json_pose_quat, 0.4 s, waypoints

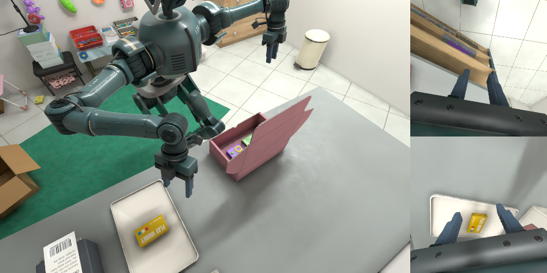R 481 -416 92, 17 -26 -95, 96 25 10, 68. L 372 268 151, 13 -1 -99, 0 100 -1, 35. Base. Camera 713 -537 661, -42 44 -79, 74 67 -2
{"right": {"position": [0.481, -0.416, 0.092], "rotation": [0.148, 0.612, 0.775, -0.049], "gripper": 0.068}, "left": {"position": [0.372, 0.268, 0.151], "rotation": [0.066, 0.000, 0.998, -0.003], "gripper": 0.035}, "base": [0.000, 0.000, 0.000]}

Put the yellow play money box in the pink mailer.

{"right": {"position": [0.488, -0.528, 0.061], "rotation": [0.083, 0.784, 0.604, -0.112]}, "left": {"position": [0.373, 0.268, 0.151], "rotation": [0.066, 0.001, 0.998, -0.002]}}
